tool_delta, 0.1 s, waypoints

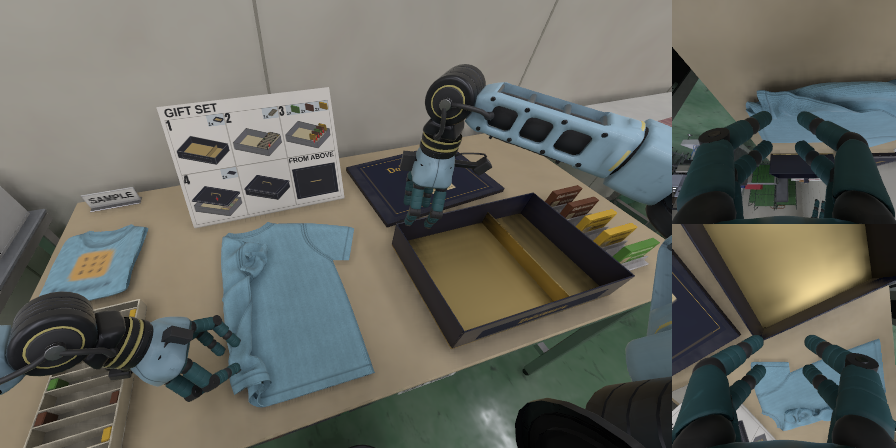R 162 382 404, -3 100 -1, -14 -2 -99, 42, tips 19 -29 131, 19 29 131, -19 29 131, -19 -29 131. L -180 481 158, 55 82 14, -24 0 97, 25, tips 19 21 131, 19 -20 131, -19 -21 131, -19 21 131. Base. Head -17 46. Camera 554, 0 72 69, 100 0 0

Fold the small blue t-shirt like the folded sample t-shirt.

R513483494501502503499t500500500i500500500m500500500r500501500 L499490531496491495501t500501501i500498501m500499501r500501500 B500500500
